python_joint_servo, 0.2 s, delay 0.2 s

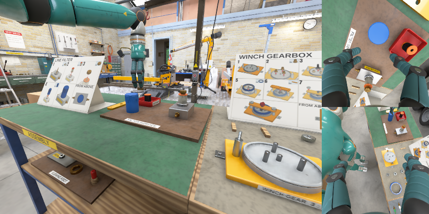R joints 100 55 -18 91 -55 110 -106, 366 -109 467, -10 62 -78, 99 17 1, 126, tips 0 -75 146, 12 74 147, -12 74 147. L joints 72 86 -53 75 -85 95 51, 485 517 145, 1 0 -100, 72 69 1, 66, tips 0 42 145, 12 -41 146, -12 -41 146. Torso joints 469. Base. Head 46 17. Camera 172 67 205, 66 69 -30, 72 -70 0
right.servo_j([1.752, 0.960, -0.317, 1.589, -0.956, 1.914, -1.856])
right.gripper.move(0.126)
right.move_thumb(0.000, -0.075, 0.146)
right.move_index(0.012, 0.074, 0.147)
right.move_middle(-0.012, 0.074, 0.147)
left.servo_j([1.263, 1.505, -0.917, 1.312, -1.491, 1.655, 0.895])
left.gripper.move(0.066)
left.move_thumb(0.000, 0.042, 0.145)
left.move_index(0.012, -0.041, 0.146)
left.move_middle(-0.012, -0.041, 0.146)
torso.move(0.469)
base.move(0.000, 0.000, 0.000)
head.move(0.801, 0.304)

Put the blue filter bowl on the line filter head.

left.servo_j([1.206, 1.579, -0.915, 1.323, -1.455, 1.620, 1.579])
left.gripper.move(0.073)
left.move_thumb(0.000, 0.045, 0.145)
left.move_index(0.012, -0.044, 0.146)
left.move_middle(-0.012, -0.045, 0.146)
head.move(0.799, 0.303)
